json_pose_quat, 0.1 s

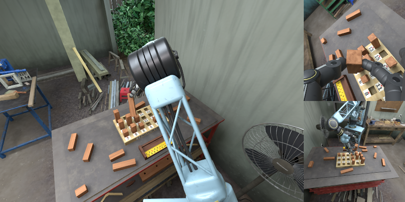R 695 308 308, -36 61 -71, 88 -2 -47, 25, tips 0 -26 175, 30 98 176, 0 22 178, -30 98 176. Base. Camera 25 202 822, 76 -1 -65, -2 -100 0
{"arm": {"position": [0.695, 0.308, 0.308], "rotation": [0.379, -0.711, -0.589, -0.057], "gripper": 0.025, "thumb": [0.000, -0.026, 0.175], "index": [0.030, 0.098, 0.176], "middle": [0.000, 0.022, 0.178], "ring": [-0.030, 0.098, 0.176]}, "base": [0.000, 0.000, 0.000]}

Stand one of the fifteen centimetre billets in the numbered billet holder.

{"arm": {"position": [0.724, 0.343, 0.303], "rotation": [0.358, -0.564, -0.730, -0.144], "gripper": 0.010, "thumb": [0.000, 0.001, 0.164], "middle": [0.000, -0.018, 0.158]}}
